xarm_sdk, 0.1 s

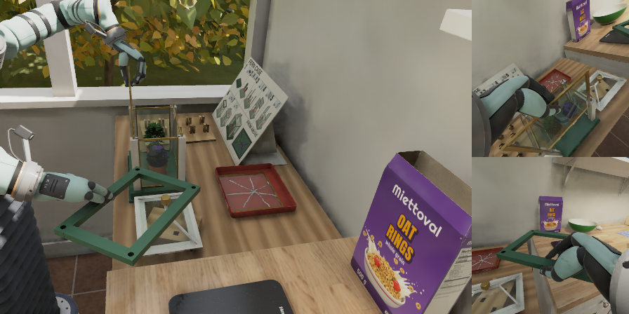R 501 -207 277, 42 59 -69, 88 -44 16, 3, tips 10 25 104, 13 52 105, 5 30 62. L 455 227 324, -4 -36 -93, -100 -1 4, 0, tips 14 -31 105, 17 -43 103, 4 -41 100. Base. Camera 696 -737 712, 6 84 -53, 100 -2 9
right.set_servo_cartesian([500.8, -206.8, 276.7, 166.8, -44.8, 72.9])
right.set_gripper_position(29)
right.move_thumb(10.0, 25.4, 103.8)
right.move_index(12.9, 51.7, 104.9)
right.move_middle(4.8, 29.9, 61.6)
left.set_servo_cartesian([455.2, 227.2, 324.2, 177.4, -20.8, -88.5])
left.set_gripper_position(0)
left.move_thumb(14.3, -30.7, 105.3)
left.move_index(17.1, -42.7, 103.2)
left.move_middle(4.2, -41.1, 100.1)
base.move(0.0, 0.0, 0.0)

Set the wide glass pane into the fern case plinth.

right.set_servo_cartesian([500.3, -206.7, 277.4, 166.5, -44.8, 73.1])
right.set_gripper_position(0)
right.move_thumb(14.1, 52.5, 91.8)
right.move_index(18.3, 24.2, 90.4)
right.move_middle(4.8, 29.9, 61.8)
left.set_servo_cartesian([455.6, 226.2, 297.7, 177.0, -20.4, -88.5])
left.move_thumb(14.4, -43.0, 101.3)
left.move_index(17.0, -32.4, 97.6)
left.move_middle(4.2, -36.1, 98.1)
base.move(-0.1, 0.0, 0.0)
